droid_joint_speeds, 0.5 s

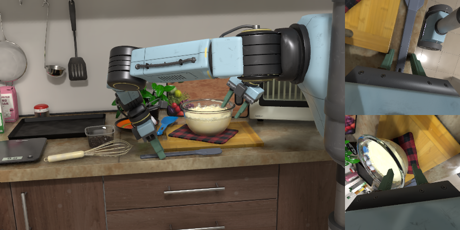R joints 79 -8 -90 55 -108 55 -74, 559 168 117, 34 40 -85, -54 -65 -53, 50. L joints 78 62 -108 67 125 -62 -97, 461 422 15, 1 -44 -90, -100 -3 0, 44. Torso joints 393. Camera -861 495 518, 96 -8 -28, -10 -99 -3

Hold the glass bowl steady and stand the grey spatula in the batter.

[0.00, 0.01, 0.00, 0.02, -0.01, 0.00, 0.02, 0.90, 0.00, 0.00, 0.00, 0.00, 0.00, -0.01, 0.01, 0.95, 0.000]
